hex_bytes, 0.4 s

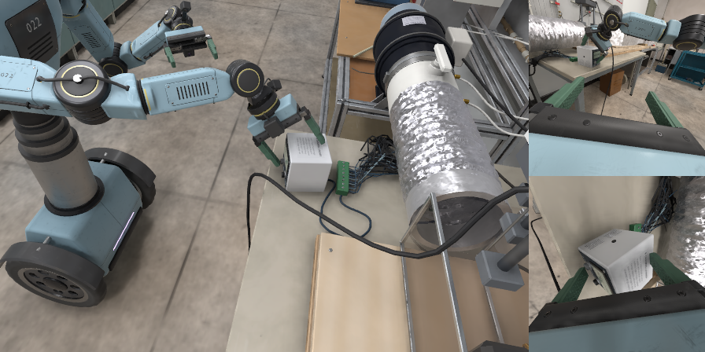R 117 557 607, 62 77 -16, 78 -63 3, 110. L -161 522 928, 36 7 -93, -93 8 -35, 110. Camera 1391, 5 73 68, 100 -7 0

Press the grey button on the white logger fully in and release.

7CE7DB4D67D67FF8050008008007FF800800800000
